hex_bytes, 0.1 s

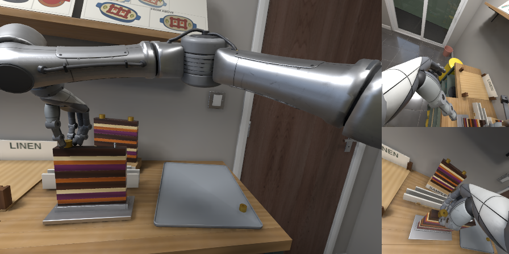R -314 168 462, 0 100 -2, 15 2 99, 15, tips 16 35 134, 25 68 135, 6 65 134, -11 63 131. L -370 15 162, -12 59 80, 86 -33 38, 104, tips 9 10 133, 25 -112 135, 7 -113 135, -11 -113 131. Base. Camera 386, 2 21 98, 100 -9 0

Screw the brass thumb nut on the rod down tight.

8047F57F881980286CD8280080080080080080080080080080080E800800800800800800800000800800800800800800800800800800800800800800800
